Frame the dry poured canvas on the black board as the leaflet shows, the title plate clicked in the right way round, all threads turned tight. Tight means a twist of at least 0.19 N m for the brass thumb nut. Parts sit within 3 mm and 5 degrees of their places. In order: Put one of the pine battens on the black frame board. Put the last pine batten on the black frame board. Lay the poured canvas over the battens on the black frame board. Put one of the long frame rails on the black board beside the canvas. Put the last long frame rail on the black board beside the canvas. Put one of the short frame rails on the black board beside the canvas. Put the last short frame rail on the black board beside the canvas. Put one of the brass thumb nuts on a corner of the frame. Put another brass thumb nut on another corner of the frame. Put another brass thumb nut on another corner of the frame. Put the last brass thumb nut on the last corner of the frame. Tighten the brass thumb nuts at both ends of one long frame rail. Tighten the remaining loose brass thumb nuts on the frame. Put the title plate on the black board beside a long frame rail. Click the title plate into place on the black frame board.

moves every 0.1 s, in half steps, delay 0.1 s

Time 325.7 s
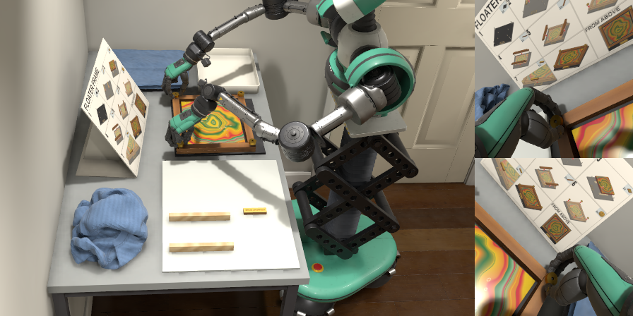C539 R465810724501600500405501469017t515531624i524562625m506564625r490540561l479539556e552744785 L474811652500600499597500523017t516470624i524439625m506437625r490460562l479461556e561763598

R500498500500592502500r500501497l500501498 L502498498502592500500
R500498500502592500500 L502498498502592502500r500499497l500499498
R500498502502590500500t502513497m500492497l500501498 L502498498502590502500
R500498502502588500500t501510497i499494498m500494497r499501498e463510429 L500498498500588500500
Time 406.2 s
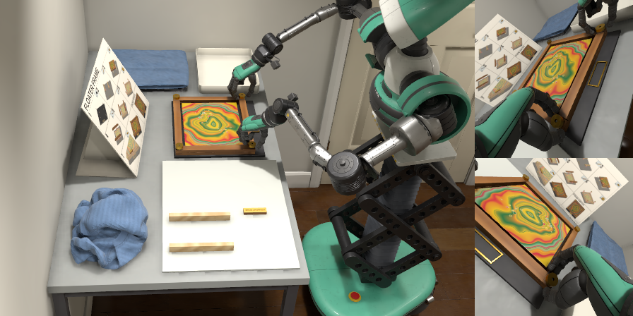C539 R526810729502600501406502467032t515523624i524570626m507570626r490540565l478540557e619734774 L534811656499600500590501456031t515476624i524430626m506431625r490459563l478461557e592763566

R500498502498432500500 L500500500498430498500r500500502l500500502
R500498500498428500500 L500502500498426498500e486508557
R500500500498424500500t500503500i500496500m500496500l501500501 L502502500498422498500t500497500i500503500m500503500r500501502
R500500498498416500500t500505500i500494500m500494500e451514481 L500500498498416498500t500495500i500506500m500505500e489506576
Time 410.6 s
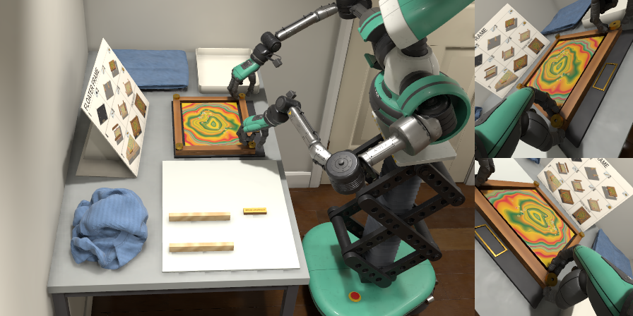C539 R526810729501600500410501456031t515524624i523570626m507570625r490541566l479539559e619733774 L534811656499600500595501468032t515477624i523430625m507430626r490460566l479461559e592763568

R500500500498428500500 L498500500498426498500e486508559
R500498498498424500500t500502500i500497500m500497500 L500500500498424498500t500497500i500503500m500504500
R500498498500416500500t500504500i500495500m500495500 L500500498498416498500t500495500i500505500m500506500e489506576
R500500498500416500500t500504500i500495500 L500502498498416498500i500505500m500506500
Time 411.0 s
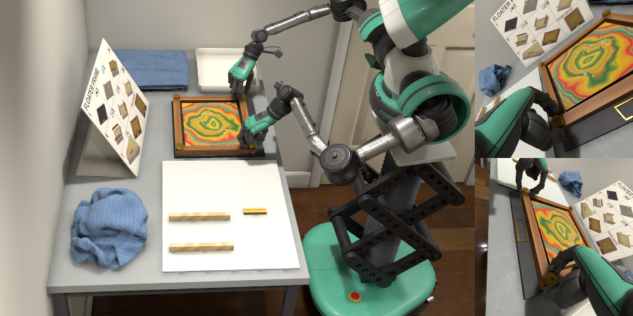C539 R526810729501600500441501419030t515524624i523569626m507570625r490541566l479539559e614736772 L534811656499600500599501515030t515476624i523431625m506431626r490460566l479461559e590767580

R500498498498446500500t500504500i500494500m500495500e461508481 L500502498498446498500t499496500i500505500m500506500
R500498500498490500500t500499500i500494500m500495500 L502502500498488498500t500501500i500505500m500506500
R500498500500538502500i500494500m500495500 L502500498498538500500i500505500m500501499
R502500500502574500500t500501500i500499500m499500500 L504500499498574500500
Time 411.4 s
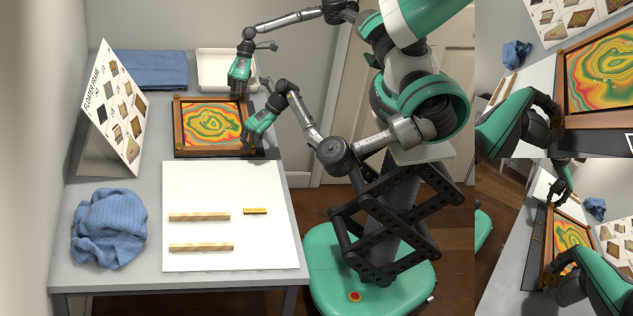C539 R526810729501600499471499404021t515526624i524562626m507563625r490541566l479539559e606738769 L534811656499600500588501548021t515473625i524437626m507437626r490460566l479461559e589768590

R502500502502582500500t500507499i500497499m499498499r500500499 L504498499500582500500t500493499i500502499m500504499e503482423
R500500502502578500500t501513497i499495497m499495497r500500497l500500497 L502500502500578500500t501488497i499506498m499507498r500499498l500500498
R500500502500574502500t501515496i499493497m500493497l501500497 L503500504500574500500t501485496i499509497m499509497r500500497
R500498500500570502500m500493497r500500497 L502500502500570498500r500500497l501500497
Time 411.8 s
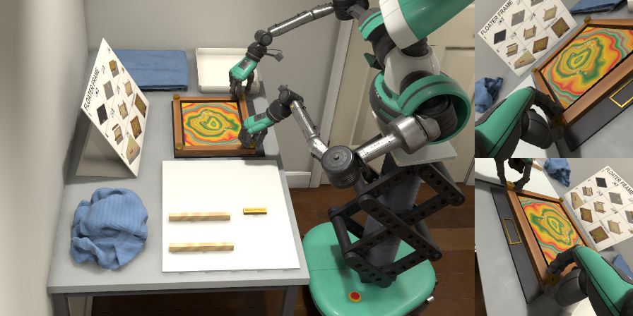C539 R526810729502600500423501436018t515529624i524561625m506563625r490541564l479539558e616734773 L534811655499600499600501491018t515471624i524437626m506439625r490460565l479461558e590765575

R500498500500566500500i498493498m500493497r500500497l501501498 L502498502502568498500t501488497m500507497r500500497
R500498500500568500500t502513497m500492497l500500498 L502498502502568500500t501488497r500500497l501499498e502474461
R500498500500572500500t502512497m500493498r500500497l500500498 L504500501500572500500r500500497l500500498
R500498502500578500500l500500498 L504500501500576498500r500500497l500500498
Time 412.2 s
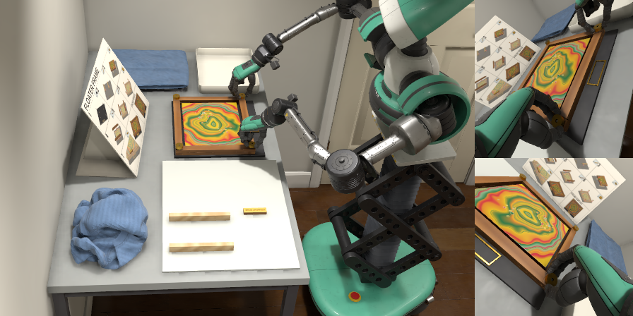C539 R526810729501600500402501482018t514530624i524561625m506563625r490541561l479540555e619733774 L534811655499600499582500442017t515470624i524437626m506439625r490460561l479460555e591760566

R500498502500584502500t503513497i499492498m500492497r500501497l500501498 L504500499500582498500l500500498
R500498502502588502500l500501498 L502500500502586500500r500499497l500499498
R500498500502588500500r500501497l500501498e442520476 L502500500502588500500
R500498500500588500500t501513496 L502500498500588498500
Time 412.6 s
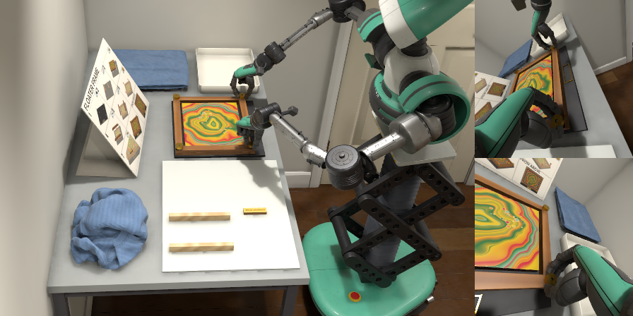C539 R526810729500600500407501536018t516530624i524561626m506563625r490541558l479541553e613736772 L534811656499600499541499409017t515470624i525437626m506439625r490460558l479460553e589756565

R500498500500590500500 L502500498500590498500r499499499l500499498
R500498500502586498500t501510497i499494498m500494498r500501499 L502500498500586500500t500491498i498506498m500506498l500499499
R502498500502556498500t500504499i500498499m500498499r500501500e456512472 L502500498500558500500t500497499i499502499m500502499r500499500l500500501
R502498500502516500500t501500500i500501500m500501500r500500501 L502498498500518500500t500501500i500499500m500499500r501501501l500501501
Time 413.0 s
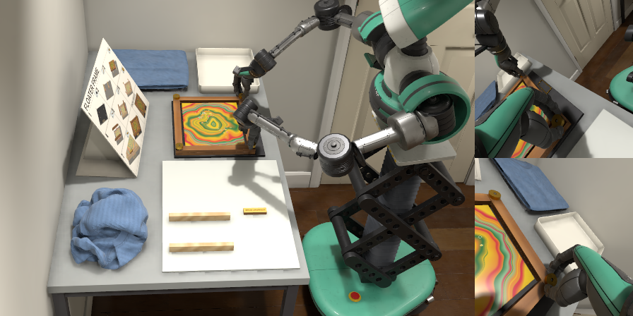C539 R525810729500600499448501586018t515529624i524560626m506563625r490542556l478541551e600741765 L533811656499600500477499403017t515470624i524437626m506439625r490459556l478458551e585756577

R502498500500468500500t501499500i500502500m500501500 L504498497500466500500t500501500m500498500
R502498500500428498500t501499500i500502500m500502500 L504500497498426500500t500502500i500498500m500498500e520500432
R504498497500410500500t500498500i500503500m500502500 L502500500498410500500t500502500i500498500m500498500
R502498498498408500500t500495500i500507500m500506500r500499501l500499501 L502498500500408500500t500505500i500494500m500494500r500500501l501500501
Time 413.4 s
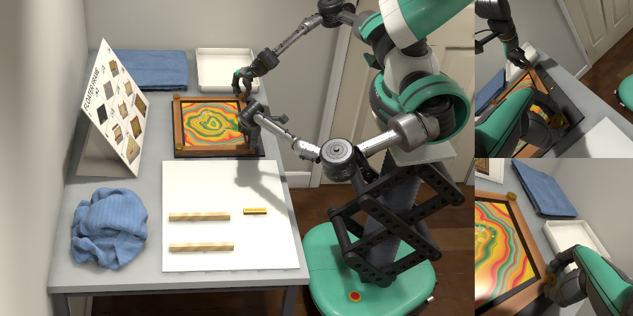C539 R526810729501600500428501569022t516527624i525563625m506565626r490542557l478541551e603739767 L534811655500600498502498400022t515472624i524435626m505435626r491460558l478459552e586756572

R502500500498410500500i499507500m500505500r500500503l501498503 L502498502502410502500t500504500m500494499r499500503e518504459
R502500500498412500500t500498500r500499504l500499505 L500498502502414502500t500502500i499497499m501495499r499501504l501502503
R502500500498416500500l500499504 L500498502502418502500m501499500r499500506l500501505
R500498502498422500500r500498504 L500498502502420500500
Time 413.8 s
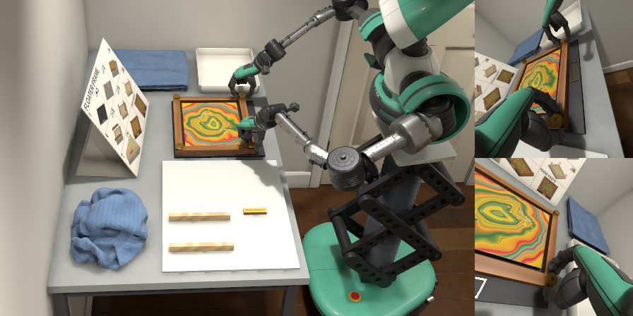C539 R526810729502600500402501518032t516523624i524570625m506570626r490541560l479539554e615735773 L534811655500600499557499418031t515476624i524430626m506430625r490460560l479460554e590756563

R500500502498424502500l500500502 L501498504500424500500r500499503
R500500500498428502500t499500500r500500502l501500502 L500498502500428500500r500500502l500500502
R498498502498432500500r500500502 L500500502500432500500
R498498500498432500500l500500502 L500500502500432500500
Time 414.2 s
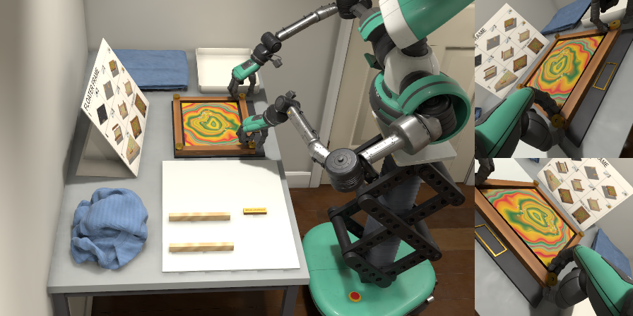C539 R526810729501600501410501456032t515523624i524570625m506570626r491540564l479539558e619733774 L534811656500600500595500467031t515476624i524430625m506430625r490460565l478461559e591761567

R500498500498428500500r499500502 L500500500498428500500
R500500500498424500500t500502500i500497500m500497500l500500501 L502500500498424498500t500499500m500503500e489514566
R500500498498418500500t500505500i500495500m500494500r500501501 L500500500500416498500t500496500i500503500m500505500
R500500498498414500500t500505500i500495500e440514474 L500500500500414500500m500505500
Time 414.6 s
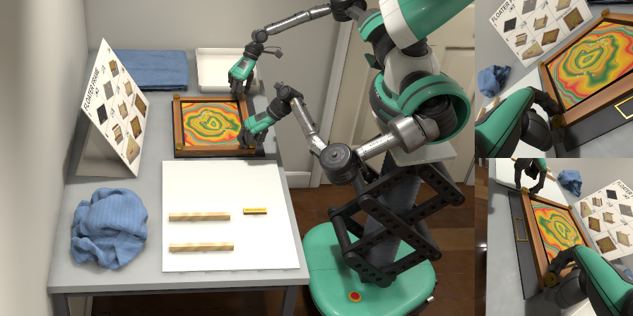C539 R526810729501600500446501416030t515524624i524569626m506569626r490540566l478539559e614735772 L534811656499600500598501522030t515475624i524430625m506432625r490460566l478461559e589765579

R500498498498442502500t500505500i500494500m500494500 L502500502498444500500t500496500i500503500m500505500
R500496498500484502500t500505500i500495500m500494500 L502500502498486498500t500496500i500503500m500505500
R502498500502534500500t500500499i500494500m500494500 L502500500498534498500t500501500i500503501m500505500
R502498500502572500500t500503499i500498499m500498499 L502500500498572500500i500503500m500500499e500486433
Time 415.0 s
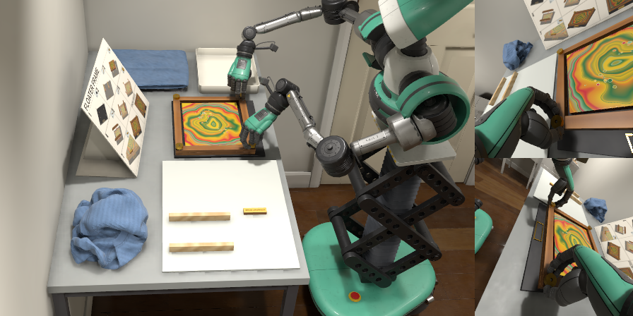C539 R526810729500600500472500404020t515527625i524562626m506562626r490540566l479539560e606737769 L534811656499600500588501548021t515472624i524434625m506436626r490460566l478461559e589767590

R502500500502584500500t501509498i499497499m500497498r500500498l500500499 L504500499500582500500i500504500
R500500502500580500500t502515496i499495498m500494496r500500497l501500497 L502498502502578500500i500505500
R500498502500574500500t503516496i499494498m500492496 L502500502500574500500t500499500i501500500m500501500e507480438
R502498500500570502500i499492498r500500497l501501497 L502500502500570500500t500494499i500502499m500503499r500500499
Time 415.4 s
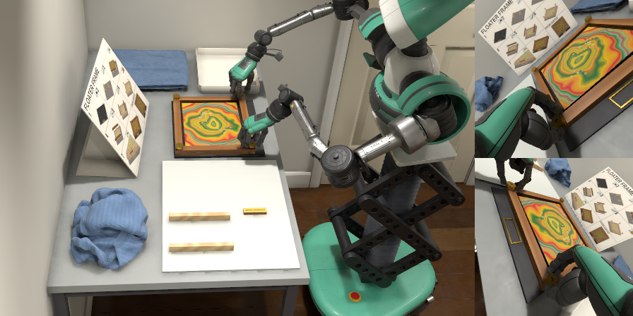C539 R526810729502600500423501436018t514529624i524562626m506562626r490540564l479539558e616734773 L534811656499600499600501492022t515473624i524436626m506436625r490460566l478461559e590765576

R502498498500566502500r500500497 L502500500502568500500t501488497i499505498m500506498r500500497l501500497
R502498498500568500500t503514496l500500498 L502498500502568500500t501486497i498507498m500507498
R500498498500572500500i498492497m499491496r500500497l500500498 L502498500500570500500t501488497r500500497
R500498498500576500500 L502500500500574500500t500491498r500500497l501499498
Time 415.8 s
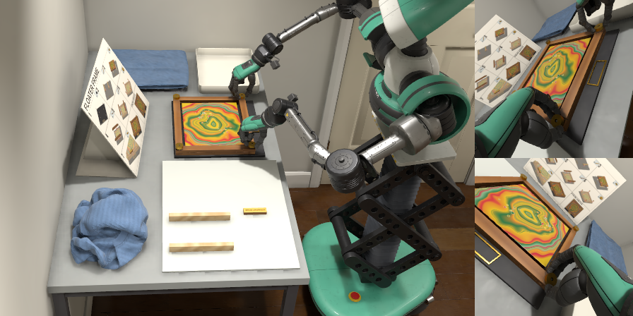C539 R526810729501600500402501481018t514530624i524562626m506563626r491540561l479540555e619733774 L534811656499600499582500443018t516470624i524437625m506437625r490460563l479461557e591760566

R500498500500580502500t504514496r500500497l500501498 L502500500500580498500t500493498i499505499m500505498l501499498e491470491
R500498500502584502500 L502500500500584500500t500491497i499506498m500506497r500500497l500500498e484470504
R500498500502586500500 L502500500500586500500t500489497i499507498m500507497l500500498
R500498500502588498500m500492497r499501498l500501498 L502500498500588500500t501488497r500499497l500500498
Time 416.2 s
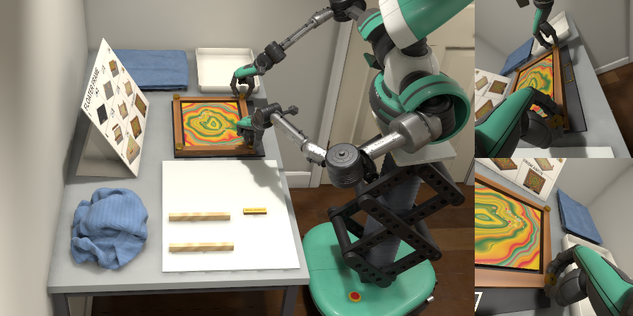C539 R526810729500600499409500540018t516529624i524562625m506562625r491540558l479541553e613735772 L534811656499600499536499407018t515470624i524437625m506438625r490460560l479460554e589754564

R500498500502590498500e430520464 L502498498502590500500l500499498
R500498498502590500500t501513497i499493498m500494498 L502498498502590500500t500490497i499506498m500506498
R500496498502564500500t500505499i499497499m500498499r500500501l500500501 L502498500500564500500t500496499i500503499m500503499r500501500l501500500
R502498498502530498500t501500500i500501500m500500499r501499501 L502498500500528500500t500501500i500499500m500500499r500501501l500501501
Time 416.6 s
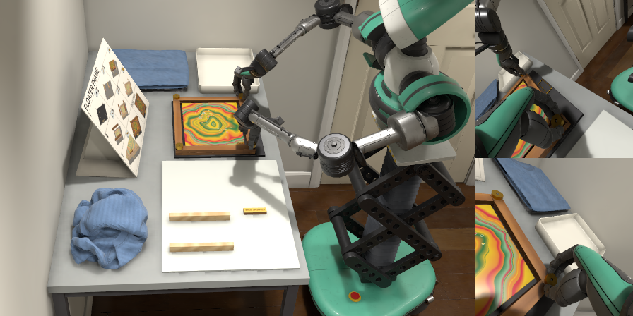C539 R525810729500600499451500587018t515529624i524561625m506562626r490541556l478541551e600740765 L534811655500600500473500404018t515470624i524437625m506438625r490459558l478459552e585755576

Rt501499500i500502500m500501500 L502498498500508500500t500501500m500499500
Rt502499500i500502500m500501500 Lt500502500i500498500m500498500r500500501
Rt501498500i500502500m500502500 Lt500502500i500498500m500498500
Rt501496500i500505500m500505500r500500501l500499501 Lt500504500i500496500m500496500
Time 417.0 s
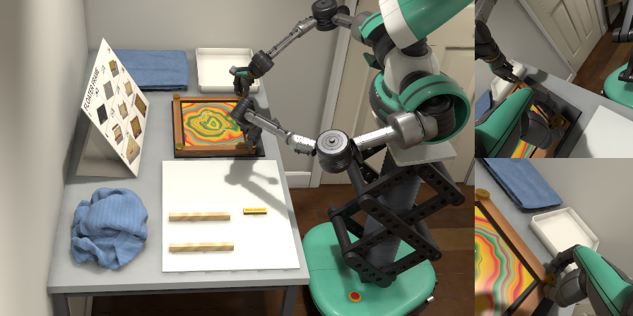C539 R526810729500600500457500590022t515527625i524564625m506564626r491540557l478541552e597741763 L534811655500600500466500406022t515472624i524435625m506435625r490460559l478460553e584755579

Rt500496500i500505500m500507499r500499502l501498503 Lt500503500
Rt500498500m500505500r499501505l500499502 L500500500
Rt499500500m500502500r499500504l500500502 Lm500498500r500500502l501500502
R500498500500486500500l501498503 L500500500500486500500t500501500i500499500r500500503
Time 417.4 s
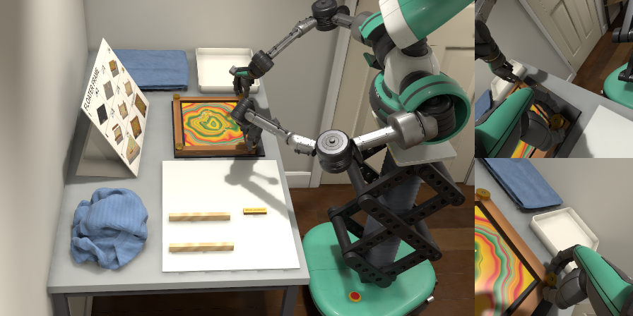C539 R526810729501600500457500590032t516523625i524569625m506570625r490540561l478540554e597741763 L534811655500600500466500406029t515475624i524431625m506432625r490460559l478460553e584755579

R500498500498450500500r500500502l501498503 L500500500498448500500r500500503l500500502
R502498502498420500500r500500502l501499503 L500500500498418500500l500500502e518496431
R504498501500410500500r500500502 L502498502500410500500r500500502
R504498499500408500500r500500502 L505498503502412500500r500500502l500500502e521504450
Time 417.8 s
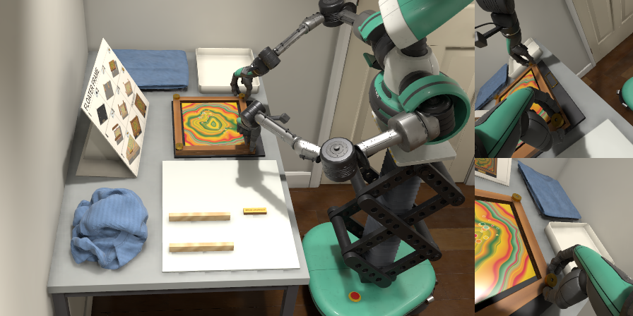C539 R525810729501600499430501572031t515524625i524569625m506570625r490540564l479538558e604739768 L533812655500600498500498400030t515476624i524430625m506430625r490460562l478460556e586755571

R502500500498408500500l500501501 L504500501502412500500r500500502e528534472
R500500500498412500500 L500498500502410500500r500500502l500500502
R500498502498418502500 L498498500500414502500
R502500502498422502500 L500500502500420500500r500499502
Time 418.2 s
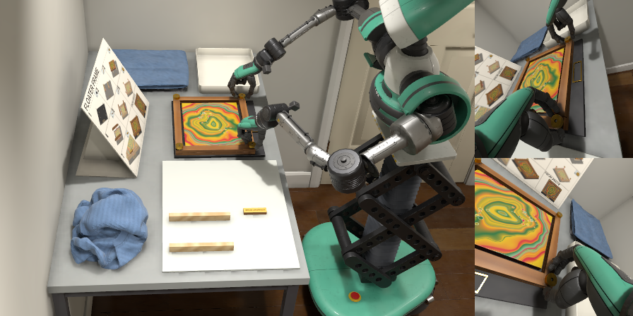C539 R526810729502600501400502505031t515524625i524569625m506570625r490540566l479539559e616734773 L534811656500600500568500426030t515476624i524430625m506430625r490460565l478460558e591759564

R500500502498426500500 L500500502500426500500l501501501
R498500502498430500500 L500500500498430500500
R498498502498432500500 L500500500498432500500
R500498500498430500500 L500498498500428498500
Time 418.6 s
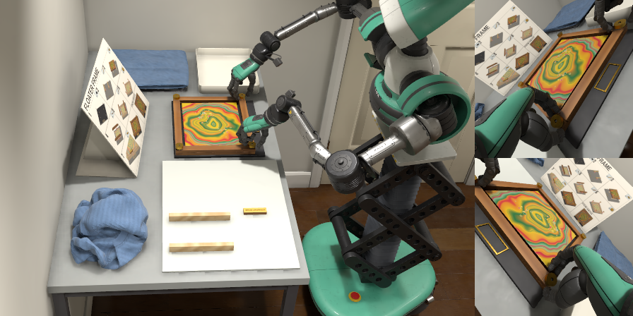C539 R526810729501600500412501452031t515524625i524569625m506570625r490540566l479539559e619733774 L534811656499600500596501472030t515476624i524430625m506430625r490459566l479461560e592764569

R500498498498426500500 L500500498500426498500e486510559
R500500498498422500500t500505500i500495500m501495500 L500502500498422498500t500496500i500505500m500504500
R500500498498414500500t500506500e444514478 L500502500498414498500
R500498498498424502500i500494500m500495500 L500500500498422498500i500506500m500505500
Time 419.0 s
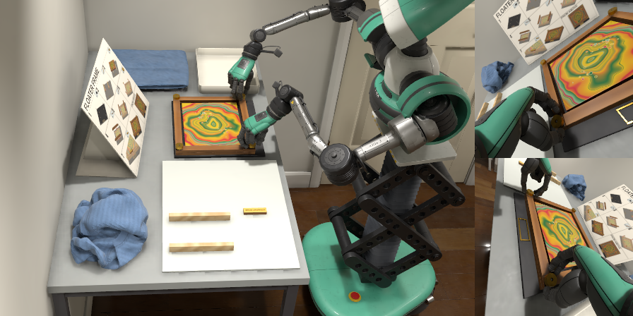C539 R526810729501600500445501417029t515525625i524568626m506569625r490540566l479539559e613736772 L534811656499600501598501520029t515475624i524431626m506431625r490459566l479461560e590767581

R500496498498458502500t500500499i500494500m500494500 L502500498498458498500t500497500i500506500m500505500
R502500498500504500500i500494500m500495500 L504500497498504498500t500499500i500506500m500505500
R500498500502550500500m500494500 L504500497498550498500t500501500i500504500m500499500e497488452
R502498502502578500500t500506499i499498499m500499499 L502500500498578500500t500496499i499503499m500501499r500500499
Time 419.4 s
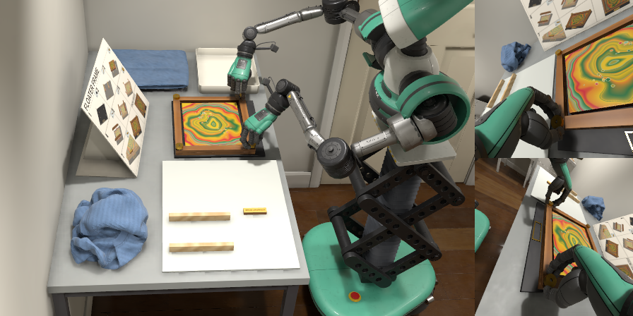C539 R526810729501600499468500405021t515526624i525561626m507562626r490540566l479539559e607737769 L534811656499600500590501544020t515472624i525438626m506437626r490459566l479461560e589769589

R502500502502582500500t501512498i498496498m500498498r500501498l500500498 L502500502500582500500t501490498i498505498m500504498r500500497l500500498
R502500502500578500500t502517496i498494497m499495496r500500497 L502500502500578500500t501485496i498507497m500507497e506482432
R500498500500572502500m499492497r500500497l501500497 L502500500500572500500t500487497m500506498r500500497l501500497
R500498500500568502500t502513497i499493498r500500497 L502500500500568500500t500487497i499509498m500507498r500500497
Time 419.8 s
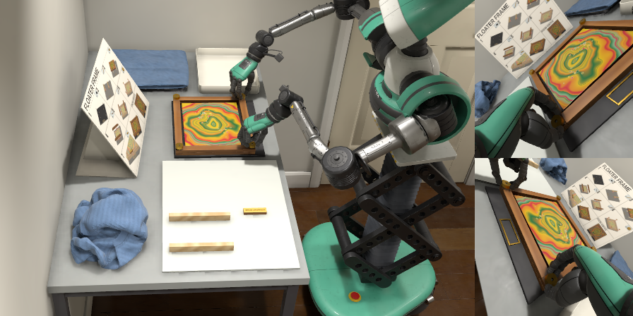C539 R526810729501600500420501440018t515530624i524561625m506563625r490540563l479539557e616734773 L534811656499600499599501487018t516470624i524438626m506437625r490460564l479461558e590765575

R500498500500568500500t502512497r500500497l501501498 L502498500500568500500l501499497
R500498500500570500500r500500497l500500498 L502500500500572500500i499509497r500500497e503474463
R500498500500574500500m500491496r500500497l500500498 L502502500500574498500l500500498
R500498502500578500500 L502500498500578498500t500487496i498508497r499500497l500500498
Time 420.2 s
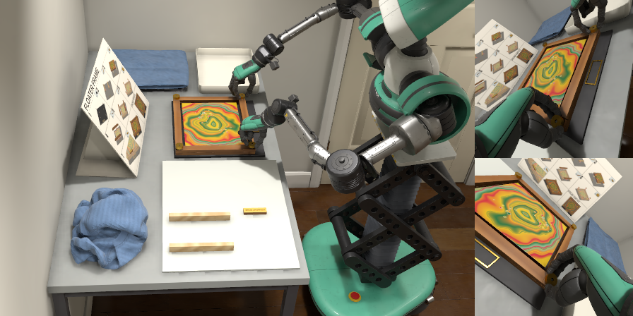C539 R526810729501600500402501480018t514530624i524561625m506563626r490540560l479540555e619733774 L534811656499600499583500445017t515470624i524439626m507437625r491460561l480460555e591760566

R498498502502584500500r500501498l500501498 L500500498502584498500
R500498502502590500500 L500500498502588500500
R500498500502592500500 L500500498502590500500r500499498l500499499
R500498500502592500500r500501498l500501499e430520466 L498500498502592500500
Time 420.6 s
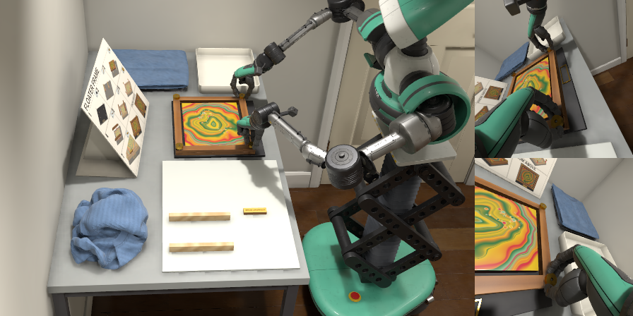C539 R526810729501600499413501548018t515530624i524561625m507563625r490541558l479540552e612736772 L534811656499600499528499404017t515470624i524438626m507437625r490460558l479460553e589756565

R500498502502592500500t501508498i499495498m499494497 L498502498500594500500
R500498500502576500500t501504499i499497499m500497499r500500499 L500500500500578500500t500493498i499504499m500504499
R500498500502542498500t500501500i500499500m500499500r500499501l500499501 L500500500502544498500t499499500i500501500m500501500r500500501
R502498500500496498500t500499500i500501500m500501500 L500500500500498498500t499501500i500499500m500499500
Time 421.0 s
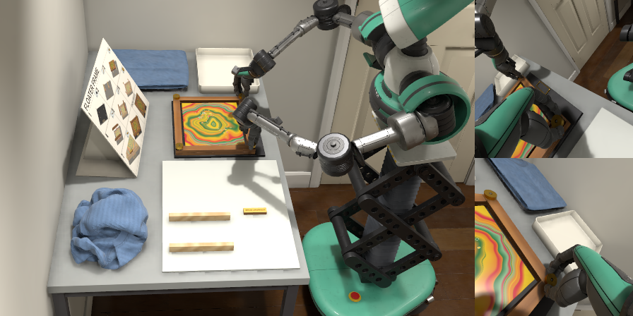C539 R525810729500600500455500589019t515529624i524561625m507563626r491541557l478541552e598741764 L534811656499600500469499405018t516471624i524438626m507437625r490459557l479460552e585756578

R502498500500448500500i500502500m500502500r500500501 L500500498498448500500t499501500i500499500m500498500
R502498500500418500500t500499500i500503500m500502500 L502500498500418500500t499501500i500498500m500497500e520500428
R504498499500410500500t500498500i500503500m500503500 L502500500502410500500t500502500i500498500m500497500
R502500500498410500500t499495500i500507500m500505500r500500502l500500502 L502498502500410500500t500504500i499493499m500495500r500500502l500501502e519500453
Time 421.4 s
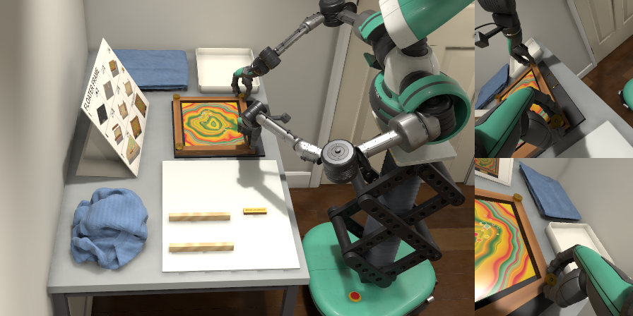C539 R526810729501600500423501564023t516527624i524564626m507566626r491541558l478540553e604739768 L534811655500600499510499400023t516472624i524435626m507434626r490459558l479459552e587756571

R502500500498410500500t500496500r500500504l500500503 L502498502500412500500m500496500r500500504l500501504
R502498500498412500500t500499500i500504500l500499503 L500498502502414500500i500496500r500501503l500501503
R502498500498418502500l500500502 L500500500502418500500r500500502
R502500500498422502500r499500502l500500502 L500500502500422500500i500501500r500500502l500500502
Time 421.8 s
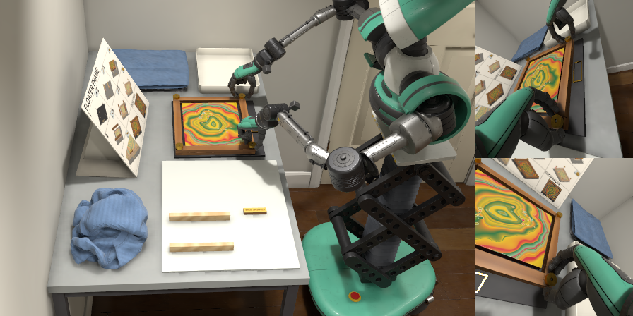C539 R526810729502600500400502505032t515524624i524570626m507570626r491541561l478540556e616734773 L534811656500600500568500426031t515476624i524429626m507430626r490460561l478461556e590757564

R500500502498426500500 L500498502500426500500r500500502
R498498502498430500500r500500502l501500502 L500498500500430500500r500500502
R498498502498432502500r500500502 L500500500498430500500r500500502l501500502
R500498500498430502500r500500502 L498500500498428498500r500500502
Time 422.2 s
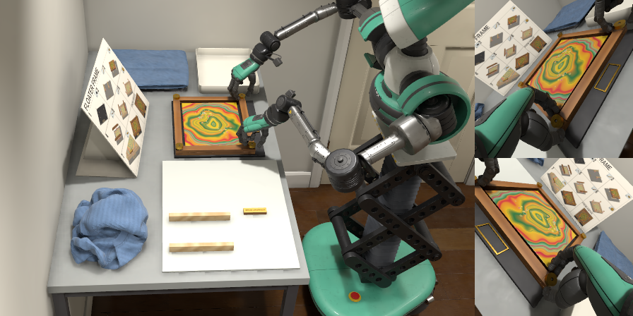C539 R526810729502600500412502452031t515524624i524570626m507570626r490541564l478540558e619733774 L534811656499600500596501472031t515476624i523430625m507430626r490460564l478461557e591762568

R500498500498426500500r500500502l500500501 L500500500500426498500r500500502
R500500498498422500500t500504500i500495500m500494500l500499501 L500500500500422498500t500496500i500504500m500505500l500500501e490512568
R500500498498414500500t500505500i500494500e444512478 L500502498498414498500t500495500i500505500m500506500
R500500498498422500500t500505500i500494500m500494500 L500500498498422498500i500505500m500506500
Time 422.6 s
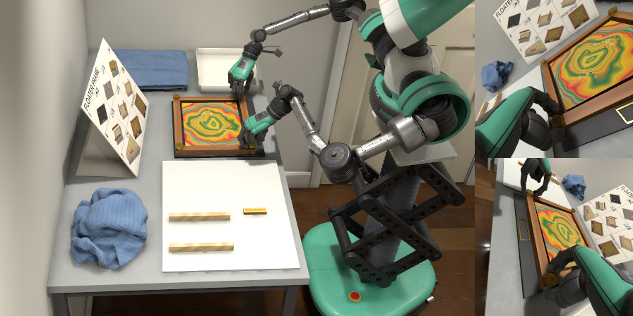C539 R526810729501600500452500413027t515526624i524568626m507567626r490540566l478539559e613736772 L534811656499600501596501528027t516474624i523432625m507432626r490460566l479461559e589766580

R498496498498458502500t500504500i499494500m500494500 L502500500498458498500t500499500i500505500m500506500
R502500498500504500500t499500500i500494500m500494500 L502502500498504498500t500501500i500505500m500506500
R500498498502550500500i500494500m500498500 L502500500498552500500i500505500m500501499
R500500502502578500500t499505498i500498499m500497498 L502500500500578500500t500499500i500501500m499502499
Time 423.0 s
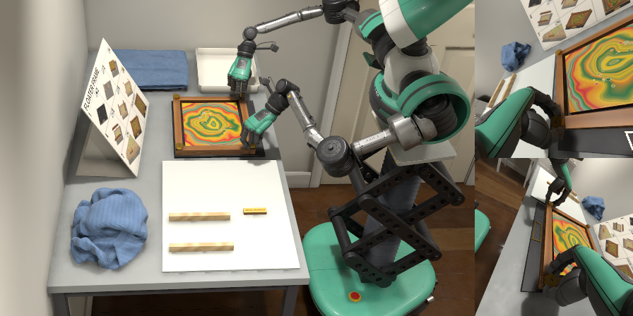C539 R526810729501600499468500405020t516527625i524561626m507562627r490540566l478539559e607737769 L533811656499600500590501544020t516473625i524438626m507437626r490460566l479461559e589767589

R502500502502582500500t501512497i499498498m499495497r500500498l501500499 L504500501500582500500t500493498i500502499m499504498r500500499e503482425
R502500502500578500500t503517496i498496498m499492496r500500497l501500497 L502500502500576500500t500488497i499506498m499507498r500500497l500500497
R500498500500572502500t503516496i498494498m499490496 L502500502500572500500t501485496i499509497m500508497l501500497
R502498500500568502500i499493498r500500497l501500497 L502498502500568500500r500500497
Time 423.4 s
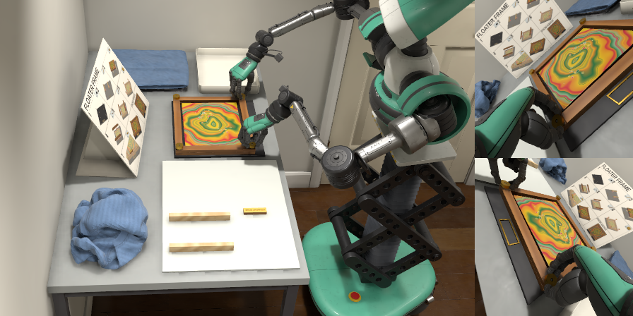C539 R526810729501600500420501440018t515529624i524561625m506562626r490540564l479539557e616734773 L534811656499600499599500487018t515471624i524437626m506439625r490460564l479461558e590764574

R502498500500566500500r500500497 L502498502502568500500r500500497l501499498
R500498500500570498500t502514496l500500498 L502498502502570500500l501500498e501474465
R500498500500574500500r500500497l500500498 L504500501500572500500r500500497l500500498
R500498500502578500500 L504500501500576500500r500500497l500500498
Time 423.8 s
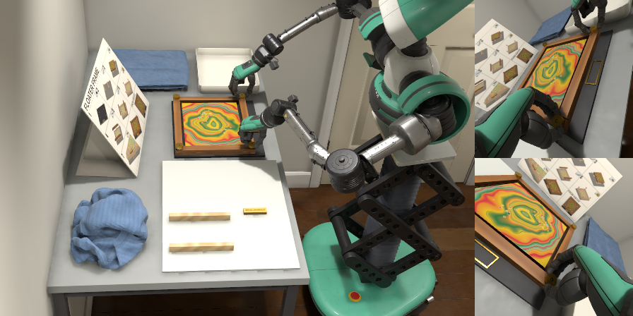C539 R526810729501600499401501487017t516530624i524560625m506562626r490540561l479539555e619733774 L534811656499600499579500439017t515471624i524437626m506439625r490460561l479460555e591760565

R500498500502582500500r500501497l500501498 L504500499500580498500
R500498500502584500500 L502500500500584498500r499499497l500499498e486478512
R500498500502588500500e440512476 L502500500500586500500
R500498500502590500500r499501499l500501499 L502500500500588500500
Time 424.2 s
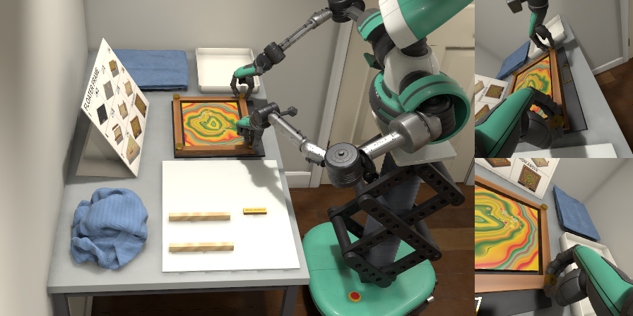C539 R526810729501600499411501546017t516530624i524560625m506562626r490541558l479540552e612736772 L533811656499600499530499405017t515471624i524437626m506439625r490459558l479460553e589755565

R500498500502592500500 L502500498502592498500r500499499l500499499
R502498500502582498500t501509498i499496499m500494498r500501499 L502500498502584498500t501491498i499505498m500505498
R502498500502550498500t500502500i500499500m500499500r501500500l500499500 L502500500500550500500t500498500i500501500m500501500l500500501
R502498500502520498500t500499500i500501500m500501500r501499501l500499501 L502500498500518502500t500501500i500499500m500499500r500501501l500501501
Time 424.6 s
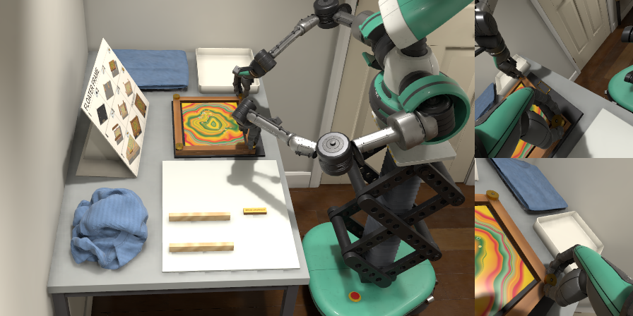C539 R525810729500600499453500589018t515529624i524560625m506562626r490542557l478541552e599740765 L533811656500600500470500405018t515471624i524437625m506439625r490458556l478459551e585755577

Rt501499500i500502500m500501500 Lt500501500i500499500m500498500
R502498498t501499500i500502500m500502500 Lt500502500i500498500m500498500
Rt501498500i500503500m500502500 L500500500t500503500i500498500m500498500
Rt500495500i500507500m500507499r500500502l501500502 Lt500505500i500494500m500493500r500500502l501500501
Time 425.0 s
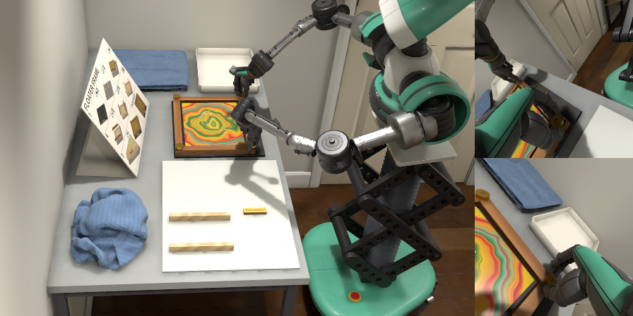C539 R525810729500600500457500590022t516527625i524563626m506565627r491541558l478540553e597740763 L534811655499600500466500406022t515473624i524435626m506437625r490459557l478460552e584755579

Rt499497500m500505499r500498503 Lt500503500i500495500m500492500r500500504l501501504
Rr499499505l500501504 Lm500495500r500501504
Rr499500504l500500503 Li499500500m500499500r500502503l500500502
R500500500500488500500r499501503l500500503 L500498500500488500500r500501503l500500502
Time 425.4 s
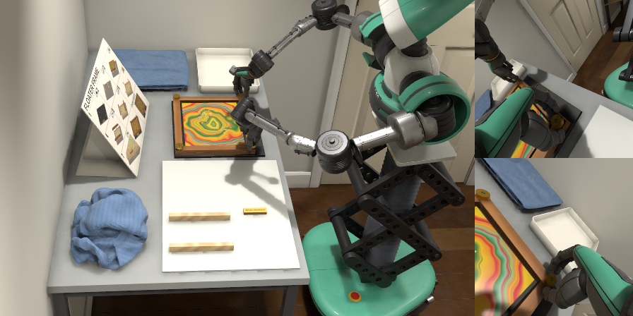C539 R526810729501600500457500590031t515524625i524569626m506570626r490539562l478540556e597740763 L534811655499600500467500406032t515476624i524430626m506429626r490460562l479461556e584755579

R500500500500454500500r500501503 L500498498498454500500e511498454
R502500500498422500500r500500502l500500502 L502500498498422500500
R504498499498410500500r500500502 L504498499500410500500r500499502l500500502
R504498499498408500500l500499501 L506498501502410500500e523504448
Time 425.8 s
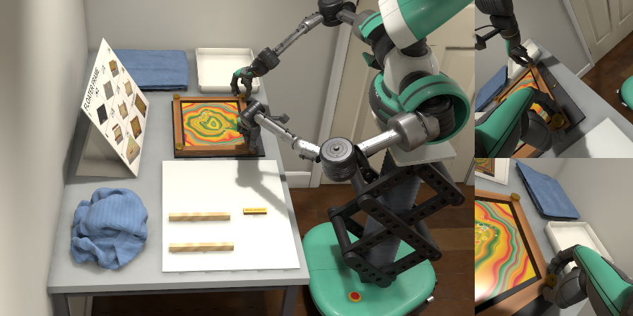C539 R525810729501600500431501573032t515524625i524569626m506570626r490540565l478540558e603738767 L533811655499600498498498400031t515477624i523430626m506430625r490461564l478461558e586755571

R502498500498410500500 L503498504502410500500e526530470
R500498500498410502500 L500500502502412500500r500500501l501500501
R500500502498416502500 L500498500502416500500e514532502
R502498502498422500500 L500498500500420500500
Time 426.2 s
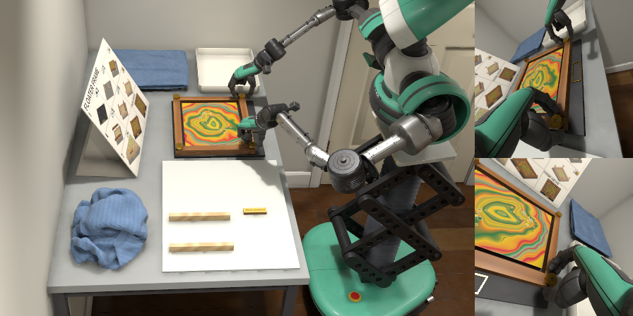C539 R526810729502600500401502514032t515524625i524569626m506570626r490540566l478539559e616734773 L534811656500600499560500420031t515477624i523430626m506430625r490460566l478461559e591759564

R500498502498426500500 L500498500500424500500
R498498502498430502500 L498500500500428500500
R498498502498432502500 L498500500498432500500
R498498500498430500500 L500502500498430498500
